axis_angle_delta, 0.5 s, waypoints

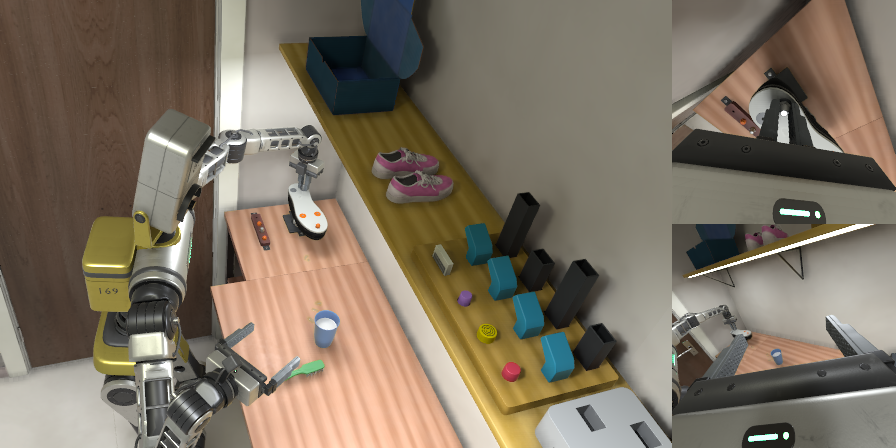R 299 -360 1300, 68 73 -7, 73 -68 2, 110. L 446 618 920, 0 0 -100, 82 -57 0, 14. Base. Camera 226 -1117 2315, 15 73 -66, 99 -8 14

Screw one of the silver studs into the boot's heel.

right position: 0.0 0.0 0.0
left position: 0.1 0.1 0.0; rotation: 0.00 0.01 -1.00 63.7; gripper: 0.0
